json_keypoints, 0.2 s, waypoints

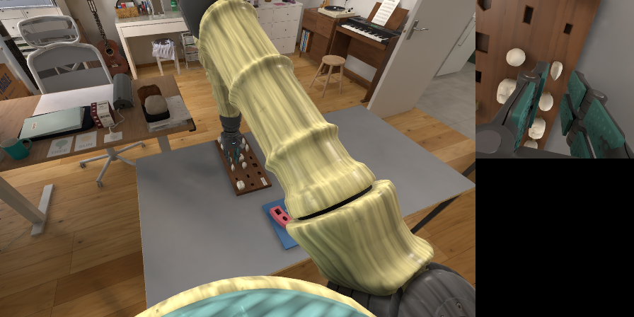R 760 -379 87, -1 0 -100, 18 98 0, 25. Base. Head -30 45. Camera 121 -41 809, 61 -35 -71, -50 -87 0
{"arm": {"points": [760.7, -379.2, 206.5, 755.8, -401.3, 86.5, 764.1, -356.6, 86.5]}, "base": [0.0, 0.0, 0.000], "head": [-0.523, 0.784]}

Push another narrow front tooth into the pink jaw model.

{"arm": {"points": [761.5, -380.2, 172.1, 756.6, -402.2, 52.1, 765.0, -357.5, 52.2]}, "head": [-0.525, 0.784]}
